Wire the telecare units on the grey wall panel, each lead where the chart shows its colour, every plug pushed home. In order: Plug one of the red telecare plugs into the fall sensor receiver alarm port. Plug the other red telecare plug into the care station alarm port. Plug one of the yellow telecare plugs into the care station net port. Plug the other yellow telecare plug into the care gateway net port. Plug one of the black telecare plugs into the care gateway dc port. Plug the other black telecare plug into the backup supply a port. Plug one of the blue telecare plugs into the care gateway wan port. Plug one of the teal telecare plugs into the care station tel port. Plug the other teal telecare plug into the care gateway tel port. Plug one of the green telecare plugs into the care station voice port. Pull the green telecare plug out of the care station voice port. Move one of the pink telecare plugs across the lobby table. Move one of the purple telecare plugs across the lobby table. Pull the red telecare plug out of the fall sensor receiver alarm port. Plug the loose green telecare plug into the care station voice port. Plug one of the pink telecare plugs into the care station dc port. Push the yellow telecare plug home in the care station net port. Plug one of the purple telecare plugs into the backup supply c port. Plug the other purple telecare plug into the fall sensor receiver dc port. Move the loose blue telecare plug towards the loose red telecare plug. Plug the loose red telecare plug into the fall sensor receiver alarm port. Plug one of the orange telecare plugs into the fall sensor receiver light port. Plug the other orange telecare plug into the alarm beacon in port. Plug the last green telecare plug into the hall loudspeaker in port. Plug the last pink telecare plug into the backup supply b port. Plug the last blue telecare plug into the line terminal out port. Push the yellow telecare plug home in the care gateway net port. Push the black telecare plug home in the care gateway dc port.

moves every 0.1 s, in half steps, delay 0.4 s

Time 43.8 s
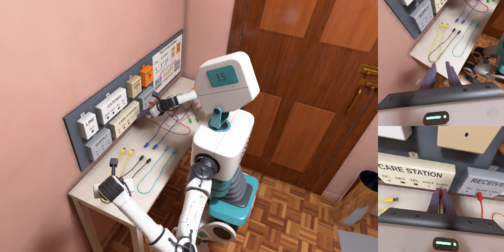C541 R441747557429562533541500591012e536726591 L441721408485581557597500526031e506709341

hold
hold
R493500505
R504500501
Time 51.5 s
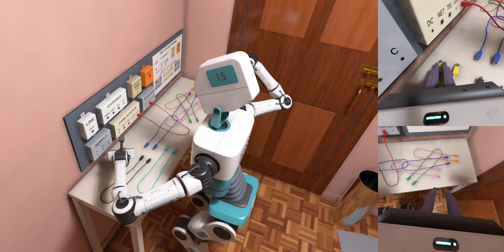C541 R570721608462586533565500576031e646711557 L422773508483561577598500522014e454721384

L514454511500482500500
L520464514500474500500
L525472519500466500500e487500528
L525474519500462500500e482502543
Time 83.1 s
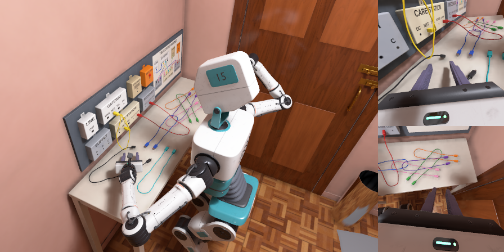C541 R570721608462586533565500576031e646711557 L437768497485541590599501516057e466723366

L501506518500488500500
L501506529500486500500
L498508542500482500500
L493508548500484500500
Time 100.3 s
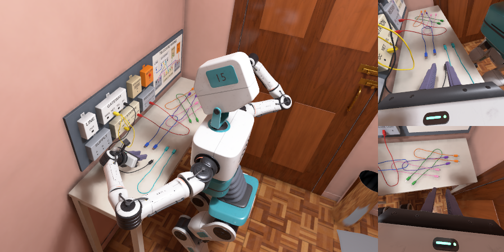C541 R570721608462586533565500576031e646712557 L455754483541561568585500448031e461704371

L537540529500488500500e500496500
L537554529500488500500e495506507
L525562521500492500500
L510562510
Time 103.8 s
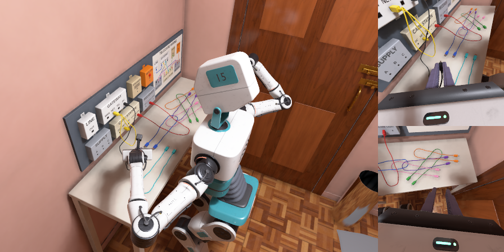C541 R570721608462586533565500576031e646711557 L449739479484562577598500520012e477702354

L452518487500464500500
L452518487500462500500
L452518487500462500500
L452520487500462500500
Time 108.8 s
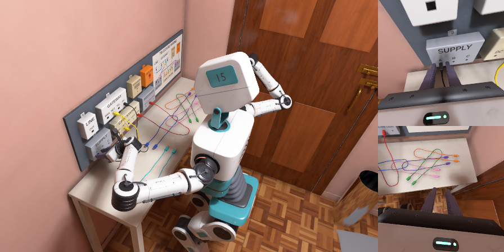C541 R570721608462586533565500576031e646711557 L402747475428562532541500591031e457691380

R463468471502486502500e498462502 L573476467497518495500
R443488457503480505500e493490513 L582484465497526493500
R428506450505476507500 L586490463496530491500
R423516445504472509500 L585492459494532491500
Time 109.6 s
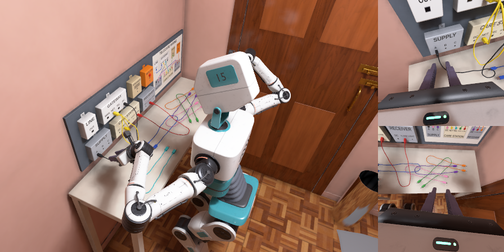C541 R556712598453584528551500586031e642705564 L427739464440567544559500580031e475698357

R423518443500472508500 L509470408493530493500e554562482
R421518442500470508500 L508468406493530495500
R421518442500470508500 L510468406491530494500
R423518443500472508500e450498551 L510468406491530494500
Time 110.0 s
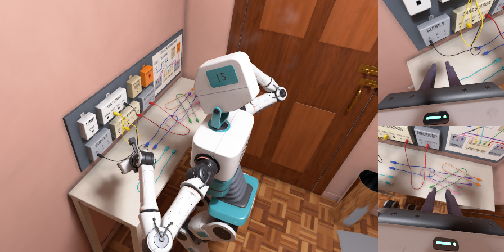C541 R540716586445581520533500594031e639705569 L437735451453571552574500567031e489709347

R423518443500472510500e439502552 L507468408491530494500
R423516443500472510500 L507470410491528496500
R423518443499472508500 L506474426492522499500
R423518443499472508500 L504482446494516499500
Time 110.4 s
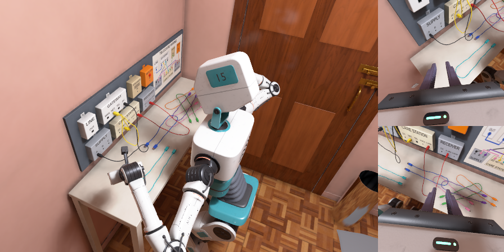C541 R521721572437577506509500600031e627704583 L439727428470576557589500546031e499721344

R423518445498472510500 L501492472494510497500
R425516445498472510500 L500498490
R425518445498472510500
R423518445498472510500
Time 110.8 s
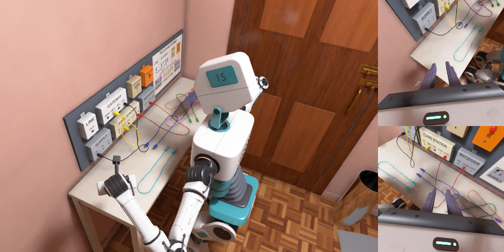C541 R504725559433573491487500599031e610705595 L441721410483580558596500528031e498720344

R423518445497472507500e407524519
R423518445497474507500
R425518447497474507500
R426520449497474507500
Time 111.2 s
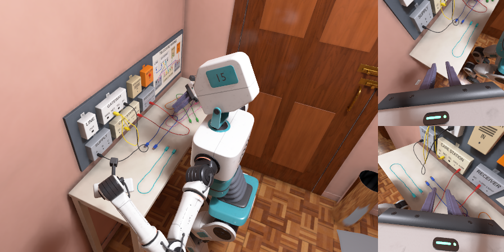C541 R489728548432569477468500595031e595708601 L441721408485581557597500525031e497719344

R439534458497478507500
R453548469497484506500
R473564483499490504500
R489574494
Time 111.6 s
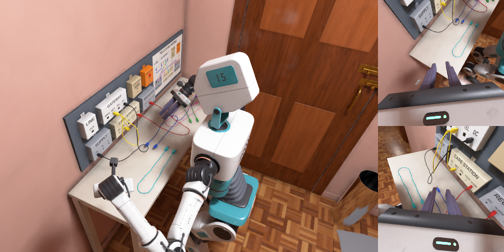C541 R470733534436564459447501585031e569716603 L441721408485581557597500526031e497719344

R498560502
R500540502
R500520502
hold
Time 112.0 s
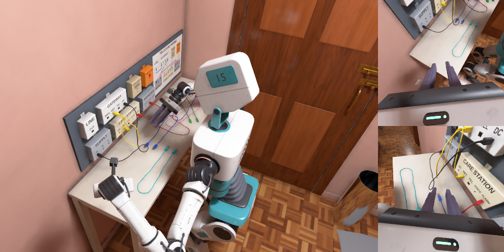C541 R462745527439562451437500578031e564723601 L441721408485581557597500525031e497719344

hold
hold
hold
R485510491498500500509
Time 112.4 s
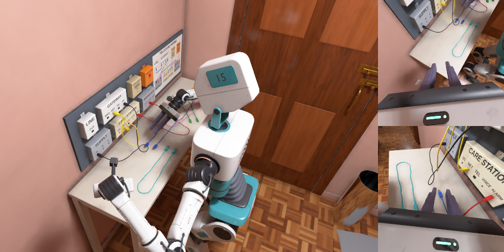C541 R461752527438561451438500578031e565725601 L441721408485581557597500525031e497719344

R469524480
R462546476
R464560477
R476568485
R489566494e498522491
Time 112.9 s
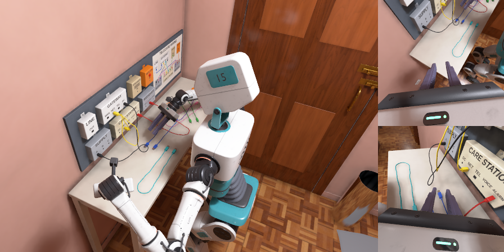C541 R458755525439561450438501578040e561727600 L441721408485581557597500526031e497719344

R498550498
R500528498
R500512500
R500502502
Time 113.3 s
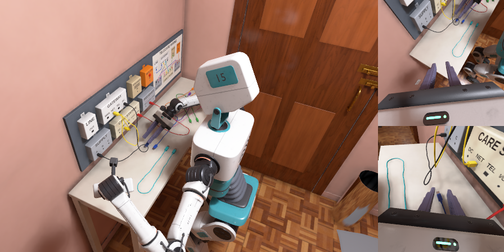C541 R453767522439561450437501578040e556733597 L441721408485581557597500526031e497719344

hold
R500500500500500500460
hold
hold
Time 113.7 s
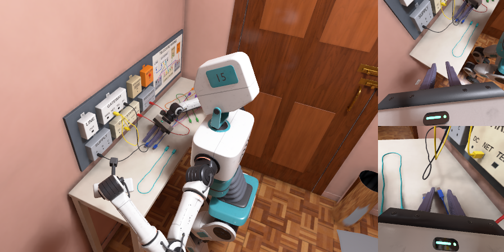C541 R453773522438561450438501578040e557735597 L441721408485581557597500525031e497719344

hold
hold
hold
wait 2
R502494498
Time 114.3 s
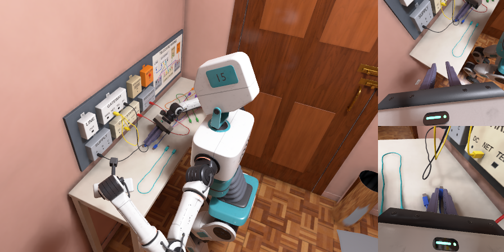C541 R453773522438561450438501578014e557735597 L441721408485581557597500525031e497719344

R507486497
R522476492500504500500
R538468483500510500500
R553462476502516500500
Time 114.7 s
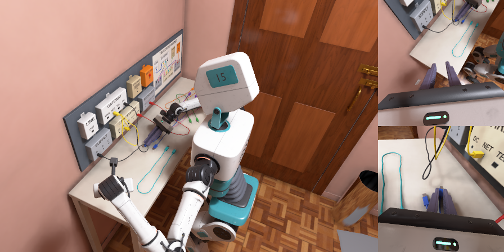C541 R453773522439561450438501578014e557735597 L441721408485581557597500525031e497719344

R559458468500518500500
R541452465500522498500
R517444465500526498500
R488432465500530500500
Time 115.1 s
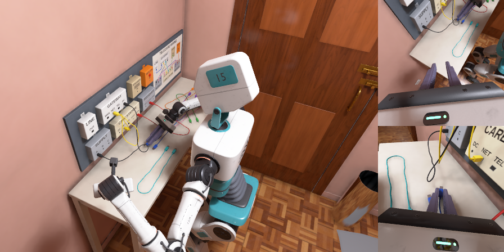C541 R459767519436561454442500581014e561734598 L441721408485581557597500525031e497719344

R468424463500532500500e372484455 L500500500
R460422464500532500500
R460422464500532500500
R460422464500532500500
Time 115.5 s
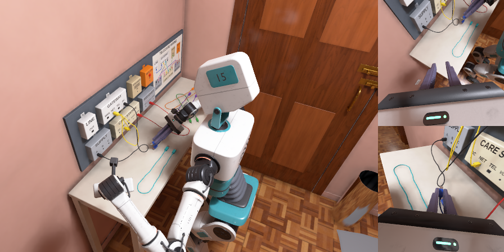C541 R466757513430562465455500589014e555735596 L441721408485581557597500525031e497719344

R460422464500532500500e399416420
R460422464500532500500e423382432
R462422464500530500500e446364431
R462422464500530500500e467360429
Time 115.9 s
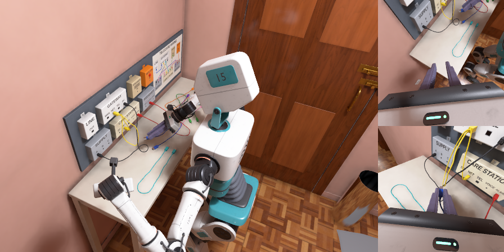C541 R458738504423561485481500598014e520725579 L441721408485581557597500526031e497719344

R461424468500532500500e482370423
R456432475500532502500e496386424
R447448488500530502500e503412431
R436470506500528502500e498454445
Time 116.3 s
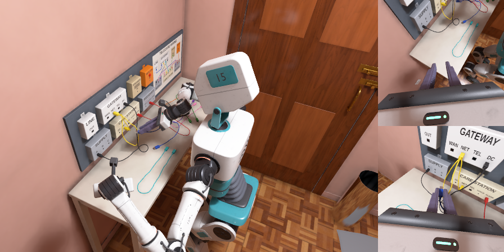C541 R450723497421562502502500600014e509705567 L441721408485581557597500526031e497719344

R428490523500524502500
R427502529500518502500
R436506528500510502500
R453508524
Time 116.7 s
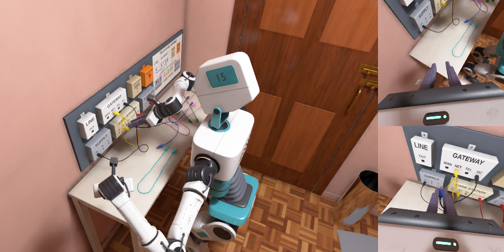C541 R440708492424562521527500596014e507679550 L441721408485581557597500526031e498719344

R471506515
R486502508
R496502501500500500500
hold
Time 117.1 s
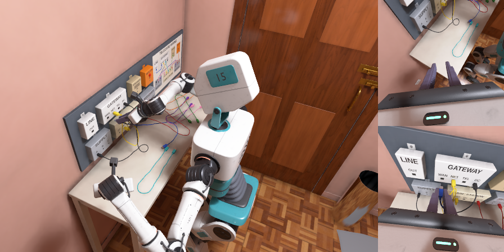C541 R425707497428562533541500591014e505679542 L441721408485581557597500526031e498719344

hold
hold
R491500504
R482500507
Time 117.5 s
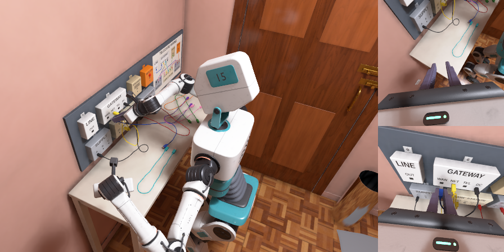C541 R421708499428561532541500591014e504680542 L441721408485581557597500525031e498719344

R483500505
R487500504
R491500504
R491498504
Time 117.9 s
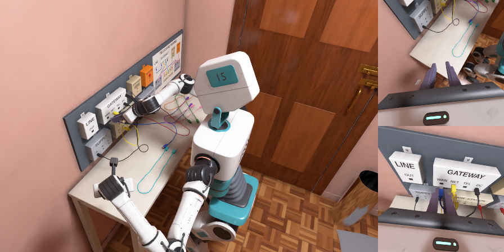C541 R419708500428562532541500591014e504680542 L441721408485581557597500525031e498719344

R489498504
R491500502
R493500503
hold
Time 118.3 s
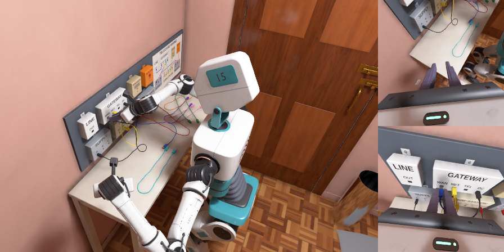C541 R417708500428561532541500591014e504681542 L441721408485581557597500525031e498719344

hold
hold
hold
R489500506
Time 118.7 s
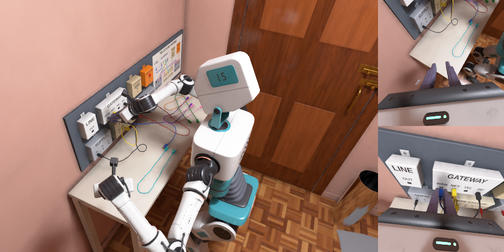C541 R416708501428562532541500591014e504681541 L441721408485581557597500525031e498719344

R482500509
R478500510
R473500511
R475500512
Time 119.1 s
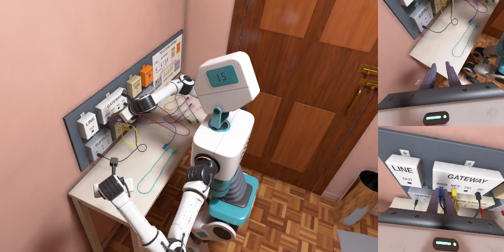C541 R416708501428562532541500591014e504681541 L441721408485581557597500525031e498719344

R482500509
hold
hold
hold
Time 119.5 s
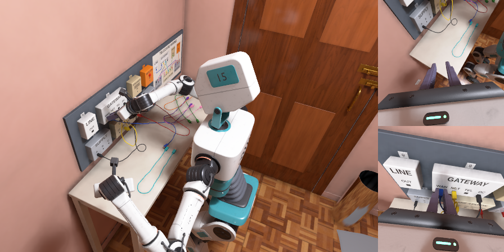C541 R414708502429563532541500591014e504681540 L441720408485581557597500525031e498719344

hold
R491500504501500504517
R498500502
R500500502
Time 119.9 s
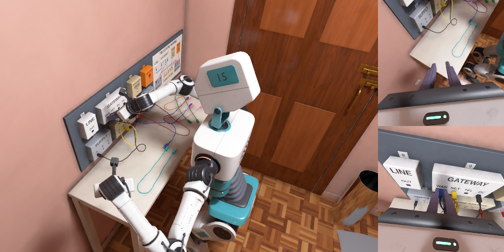C541 R414708502429563532541500591014e504681540 L441720408485581557597500525031e498719344

hold
R500500500
hold
hold
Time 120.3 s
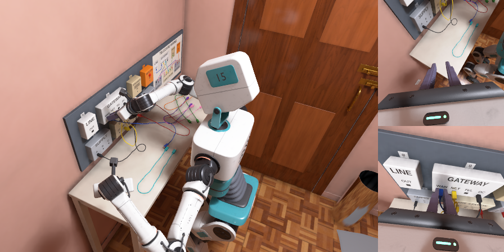C541 R414708502429562532541500591016e504681541 L441721408485581557597500525031e498719344

hold
R527484495 L506504513502502500500
R556468492498500500500 L515510529504506503500e504512501
R578470509498502498500 L529518552504510503500e504516501
R588484531499504496500 L537526572506514501500e504512501
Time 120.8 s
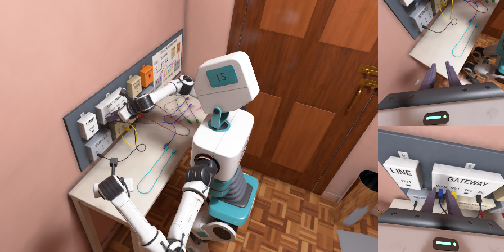C541 R414708502428562532541500591031e504681541 L441721408485581557597500525031e498719344

R592496550497506493500e541466565 L543530584508518501500e504508499
R591502558497506493500e558450568 L547530586508518501500e502504500
R592506560498506491500e552474571 L546530588508518500500
R590510562496506491500e540500569 L544532588508518500500
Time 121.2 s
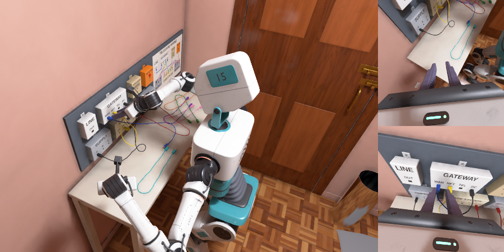C541 R427703503429562532542500591031e508677549 L445724417487579559598501520031e498721344

R588510562498506491500 L546532590508518500500
R590510562498506491500 L546532590508518500500
R592508562498506491500 L546532588510518500500
R590508562498506491500 L546530588510518500500
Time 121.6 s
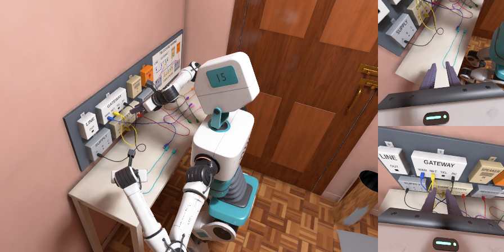C541 R444703513431565533544501590031e517671561 L454730433494577564600500508031e498721344

R590508562498506491500 L544530588508518500500
R590510562498506491500 L544532588508518500500
R590510562497506493500 L546532588508518500500
R590508562495506493500 L544532588508518500500e427436553
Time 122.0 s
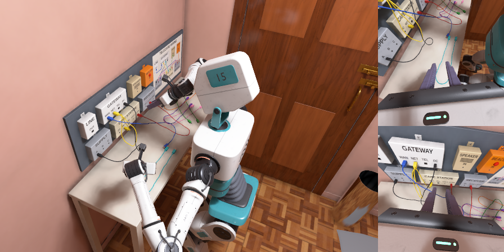C541 R464705527436569534547501588031e527673575 L464737453504573569600500495031e494716345

R587508565496506491500 L544532590508518500500
R585510569498506491500 L542530589508518500500
R580514572498506491500e608538543 L544530588509516498500
R577516576496506491500 L541530583509516498500
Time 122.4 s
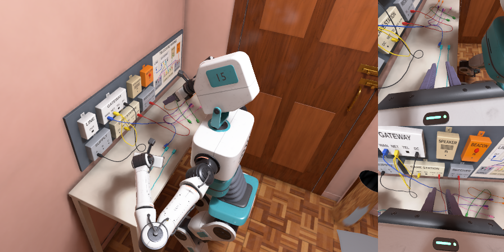C541 R484706540440572535550501586031e541676588 L474744472514569571598500481031e481704351

R575516577495506493500 L534526569509514498500
R573518577497506493500 L525518552506510499500
R573518577498506491500 L513508529
R573518577495506493500
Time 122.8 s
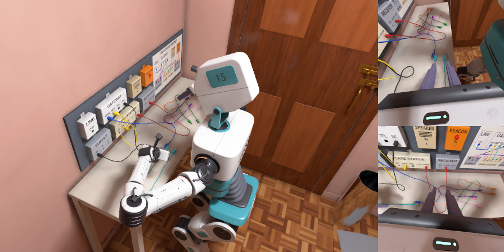C541 R504709557445576535554501584031e570687600 L486752494526564572594500466031e460690376

R576516573497506493500
R580516570497506493500
R583516565497506495500
R588516560497504495500
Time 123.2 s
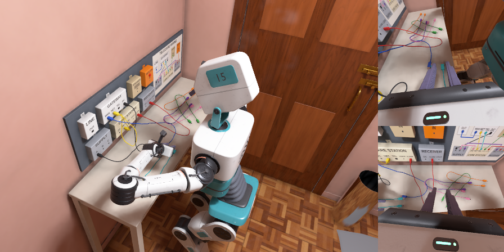C541 R520713574450580534557501582031e598701599 L490755503531562572592500460031e455689385

R589516558497504493500e592528422
R589514558497506493500e590512411
R591514556497506493500e581500405
R590514554497504495500e569488403
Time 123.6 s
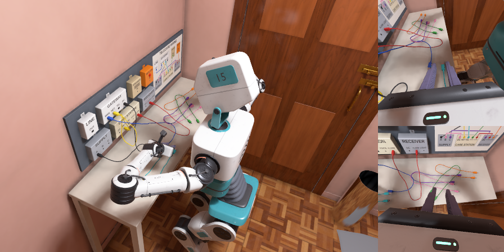C541 R539717589455583533560501580031e623713586 L490755503531562572592501460031e455689385

R581512546499504496500e550486418 Le500498500
R567508533499504496500 L500500500
R537506517
R513504507
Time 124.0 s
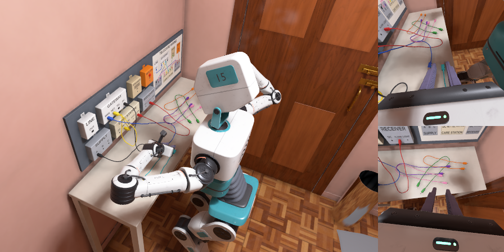C541 R556719600459585532563501578031e638714571 L490755503531562572592501460031e455689385

hold
hold
hold
hold
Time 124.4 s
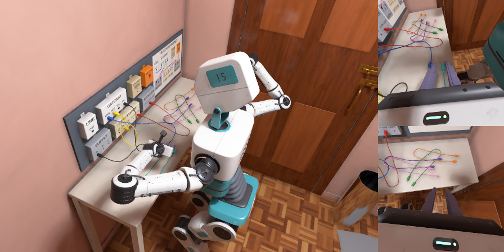C541 R570722608461587531564501577031e645713558 L490755503531562572592501460031e455689385

R498498500
hold
R498500500
hold
hold
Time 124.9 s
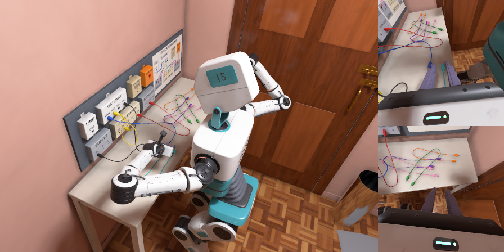C541 R570722608462587532564501576031e645713559 L490755503531562572592501460031e455688385

L508510514500502498500
L513522527500504498500
L518538536500504500500e480482572
L520552536500504500500e483468590
L516558525
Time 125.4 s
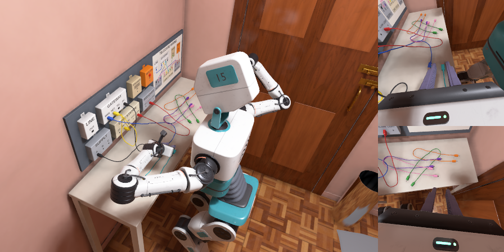C541 R570721608462587532565501576031e645713559 L491756504532561572592500460031e454689387

L506556511
L500540502
L496522499e501494525
L496510499e499500508
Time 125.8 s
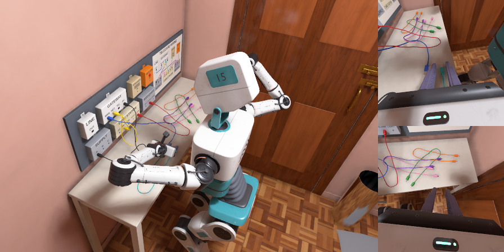C541 R570722608462587532565501576031e645713559 L495765511534561571590499457031e451685400

Le500498502
L500500500e502498502
L500500498500500500469e502498500
Le500500500
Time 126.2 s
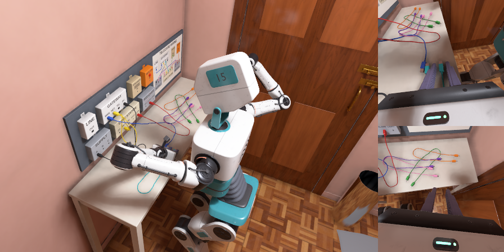C541 R570721608462587532565501576031e645713559 L495773512534561571591500457031e451679413

Le500500500
Le500500500
Le500500500
Le500500500
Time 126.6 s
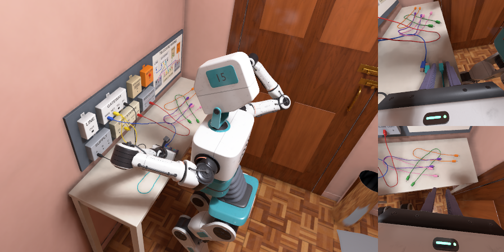C541 R570722608462587532565501576031e645713559 L495773512534561571590500457031e451679414

Le500500500
Le500500500
Le500500500
Le500500500
Le500500500
Le500500500
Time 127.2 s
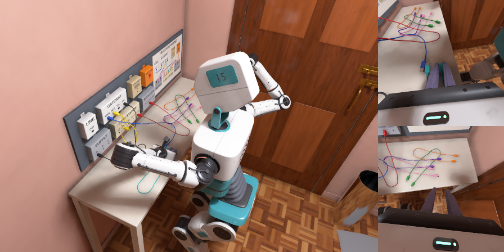C541 R570722608462587532565501576031e645713559 L495773512534561571590500457014e451679414

Le500500500
L500498500
L500488500
L500476500
L498460502500496500500
L495450503500492500500e524450492
L493456507500484500500e545412529
L482466509500474498500e556404549
L473474511500466500500e551426542
